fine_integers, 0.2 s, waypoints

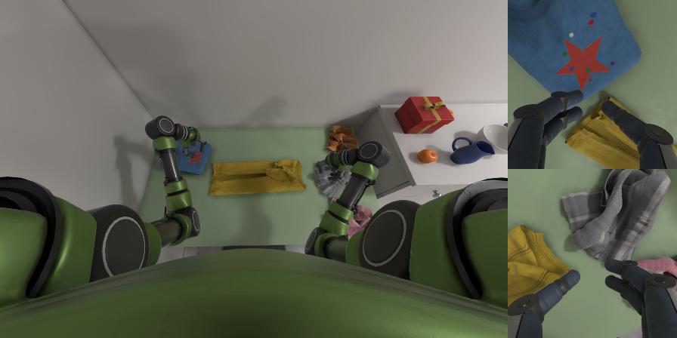R 410 -329 903, 0 0 -100, -49 -87 0, 30, tips 0 -24 146, 12 23 147, -12 23 147. L 523 273 904, 0 0 -100, 59 -81 0, 22, tips 0 20 146, 12 -20 147, -12 -19 147. Base. Head 0 64. Camera 95 0 1603, 43 0 -90, 0 -100 0
41032,-32865,90286,30361,-7909,43,2977,0,-2380,14561,1151,2342,14660,-1151,2271,14695,52254,27299,90374,-29866,-9693,-8,2226,0,2004,14579,1151,-1951,14672,-1152,-1914,14681,0,0,0,20,11205

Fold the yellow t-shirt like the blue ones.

41066,-32852,90283,30368,-7947,50,3087,0,-2577,14564,1152,2407,14690,-1151,2461,14694,52255,27296,90308,-29864,-9710,5,2332,0,2200,14581,1152,-2095,14674,-1152,-2097,14676,-1,-7,1,27,11203
